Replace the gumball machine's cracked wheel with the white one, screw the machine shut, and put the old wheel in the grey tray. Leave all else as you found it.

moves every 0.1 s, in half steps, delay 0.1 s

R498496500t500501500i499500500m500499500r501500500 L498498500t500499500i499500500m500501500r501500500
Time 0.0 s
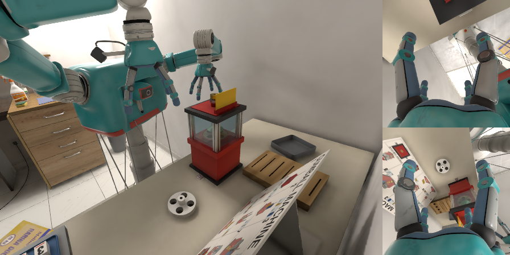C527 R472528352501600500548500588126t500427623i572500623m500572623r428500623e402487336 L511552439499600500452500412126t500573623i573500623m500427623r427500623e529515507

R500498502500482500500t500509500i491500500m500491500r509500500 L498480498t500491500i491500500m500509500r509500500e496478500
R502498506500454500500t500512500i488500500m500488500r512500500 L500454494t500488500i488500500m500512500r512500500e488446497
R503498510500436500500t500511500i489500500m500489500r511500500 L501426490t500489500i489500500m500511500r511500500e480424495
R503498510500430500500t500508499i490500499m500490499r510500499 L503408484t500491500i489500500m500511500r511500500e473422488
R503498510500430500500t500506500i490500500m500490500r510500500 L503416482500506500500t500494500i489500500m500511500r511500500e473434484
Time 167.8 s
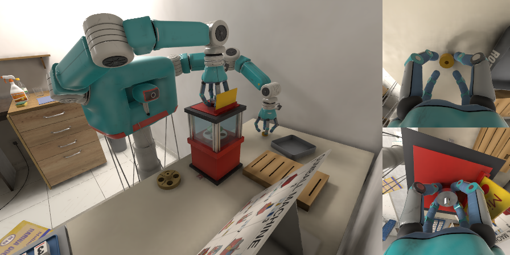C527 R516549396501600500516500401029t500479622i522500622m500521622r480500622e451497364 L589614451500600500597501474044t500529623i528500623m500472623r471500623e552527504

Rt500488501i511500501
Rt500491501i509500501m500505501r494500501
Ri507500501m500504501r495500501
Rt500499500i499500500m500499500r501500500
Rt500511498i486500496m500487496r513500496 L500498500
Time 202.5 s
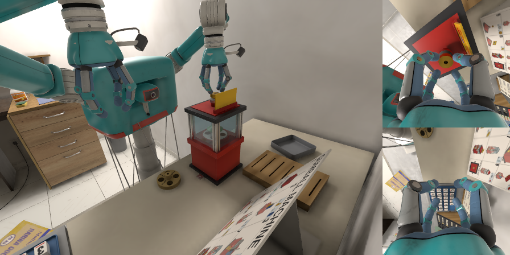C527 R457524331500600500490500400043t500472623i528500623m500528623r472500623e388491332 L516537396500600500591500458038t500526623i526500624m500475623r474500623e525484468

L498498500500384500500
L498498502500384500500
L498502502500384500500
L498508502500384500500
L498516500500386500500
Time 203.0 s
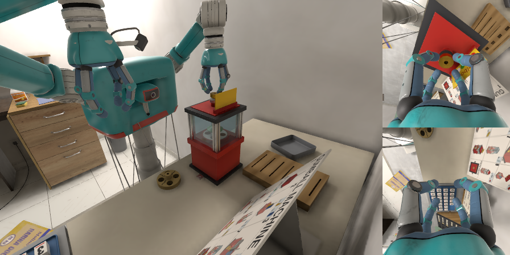C527 R457524331500600500490500400043t500472623i528500623m500528623r472500623e388491332 L516538396500600500580500560038t500526623i526500624m500475623r474500623e520478468

L498516500498396500500
L500510502498436500500
L500502502500478500500
hold
hold
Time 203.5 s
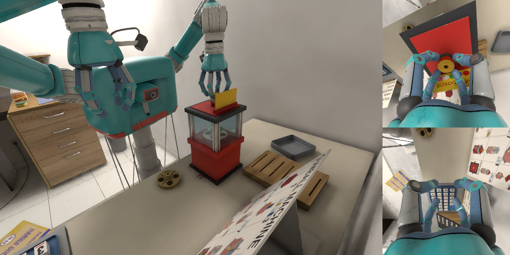C527 R457524331500600500490500400043t500472623i528500623m500528623r472500623e388491332 L516541396500600500542500591038t500526623i526500624m500475623r474500623e518476468

Lt500496501i494500500m500504501r506500500
L498496502
Lt500496500i494500499m500505500
Li497500499m500503499r503500499
Lt500492497i488500495m500511495r511500495
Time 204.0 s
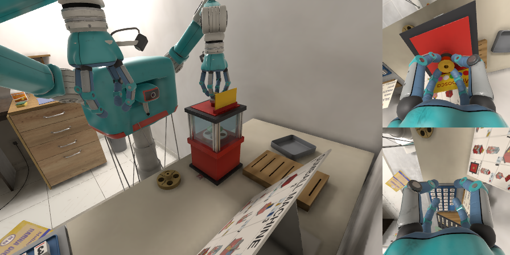C527 R457524331500600500490500400043t500472623i528500623m500528623r472500623e388491332 L516541396500600500543500591030t500522623i522500624m500479623r479500624e518477468

Lt500488494i482500491m500517492r518500491
L498496502500510500500t500487494i480500490m500518491r519500490
L498496502500552500500r518500491
L498496500500594500500t500489495i482500491m500516492
L498496500500612500500
L498496502500616500500e518518501
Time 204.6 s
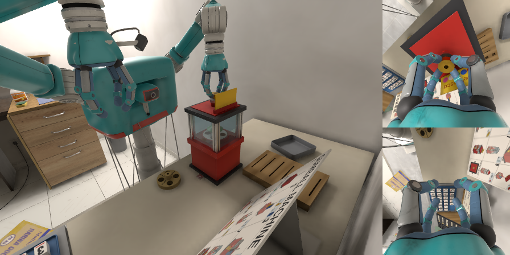C527 R457524331500600500490500400043t500472623i528500623m500528623r472500623e388491332 L516541396500600500579500562026t500520622i520500623m500481622r481500623e521480468

L498496502500616500500
L500496502500616498500
L500496502500616500500
L500496500500616500500
L500496500500616500500
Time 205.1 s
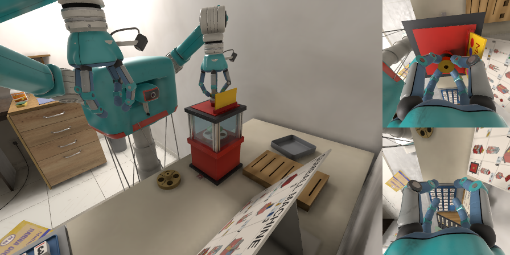C527 R457524331500600500490500400043t500472623i528500623m500528623r472500623e388491332 L516541396500600500592500460026t500520622i520500623m500481622r481500623e526486467

L500496500500616500500
L500496500500616500500t500487494i479500490m500518491r520500490
L500496500500616500500t500486493i477500488m500521489r522500488
L500496500500616500500t500484492i475500486m500523487r524500486e508516497
L500496500500616500500
